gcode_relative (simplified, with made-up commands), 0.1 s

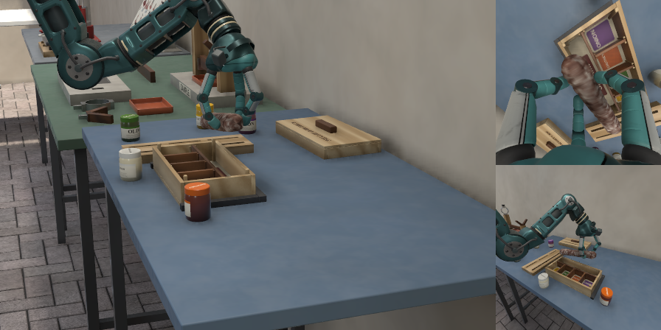R 408 -271 136, -3 -13 -99, -32 94 -12, 40, tips 0 -24 149, 32 18 153, -21 12 150. Base. Camera -299 -1626 491, 46 84 -28, 88 -48 -2

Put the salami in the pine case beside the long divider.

G91 G1 X-2.0 Y-1.6 Z-2.7 A0.0 B0.0 C0.0 S25.1
